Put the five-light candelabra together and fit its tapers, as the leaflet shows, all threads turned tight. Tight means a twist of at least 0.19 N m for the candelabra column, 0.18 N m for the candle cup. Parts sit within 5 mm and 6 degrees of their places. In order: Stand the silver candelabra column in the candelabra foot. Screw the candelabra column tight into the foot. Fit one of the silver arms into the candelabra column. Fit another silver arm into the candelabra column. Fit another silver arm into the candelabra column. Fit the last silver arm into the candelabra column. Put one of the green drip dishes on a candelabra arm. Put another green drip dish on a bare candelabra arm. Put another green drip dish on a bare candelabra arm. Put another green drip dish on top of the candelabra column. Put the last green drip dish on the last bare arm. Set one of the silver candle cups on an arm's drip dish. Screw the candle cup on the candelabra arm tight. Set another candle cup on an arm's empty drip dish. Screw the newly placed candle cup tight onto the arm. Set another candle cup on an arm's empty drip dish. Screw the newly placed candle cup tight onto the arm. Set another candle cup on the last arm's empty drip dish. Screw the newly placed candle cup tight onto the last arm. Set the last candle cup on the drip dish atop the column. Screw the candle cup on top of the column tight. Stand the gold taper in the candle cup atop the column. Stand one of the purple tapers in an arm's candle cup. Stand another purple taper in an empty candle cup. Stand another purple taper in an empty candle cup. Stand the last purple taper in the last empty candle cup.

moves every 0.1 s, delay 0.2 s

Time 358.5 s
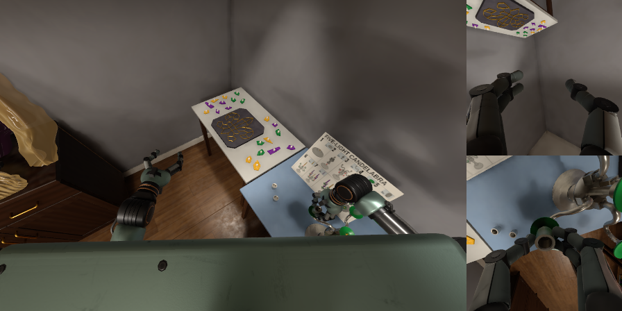C557 R590673291499600497524497403024t500479646i512520647m488520647e620601220 L437629331506525597402483510068t500543646i512459647m488458647e424620196

R499500499500547499500t500511496i500494498
R499499499500556499500t500512496i500492498m500489497
R500499499500557498500t500512496m500489497
R499499499500557498500
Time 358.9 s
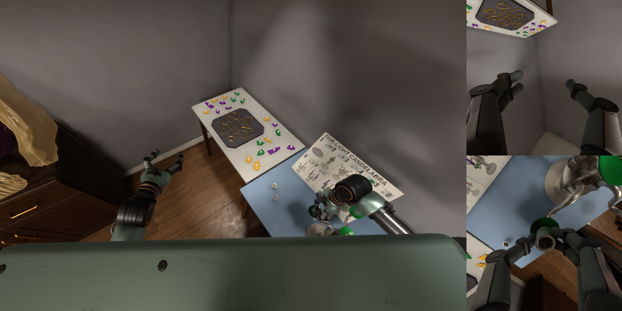C557 R590673291499600497482497402021t500481645i512518646m488519646e620601220 L437629331506525597402483510068t500543646i512459647m488458647e424620196

R499499499500556499500
R499499500500557499500
R499499500500558499500
R499499500500557499500
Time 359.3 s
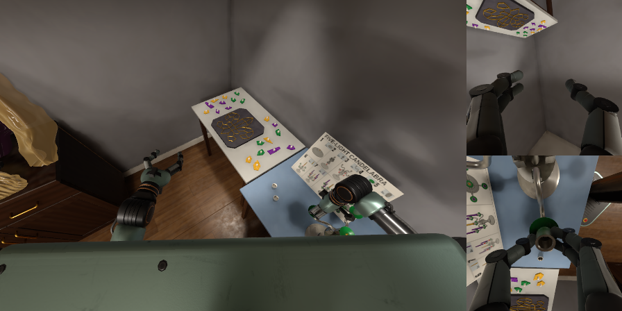C557 R590673291500600498416499445020t500481645i512517646m488519647e620600220 L437629331506525597402483510068t500543646i512459647m488458647e424620196

R499499500500557499500
R499499500500556499500
R499499500500557498500
R499499501499556498500
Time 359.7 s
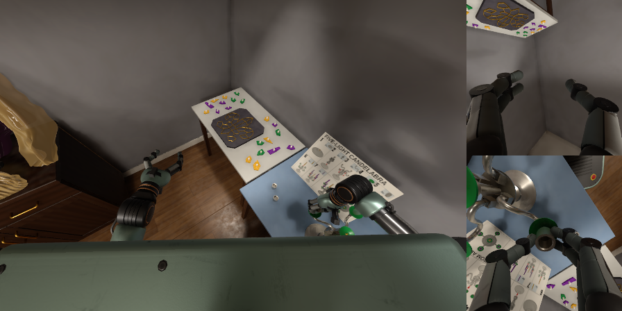C557 R590673291500600498406500535020t500480645i512517646m488518647e621600220 L437629331506525597402483510068t500543646i512459647m488458647e424620196

R499499501500558499500t500509497i500495498m500492497
R499499500500557499500
R499500500500558499500t500511496i500495498m500492497
R499500500500558499500
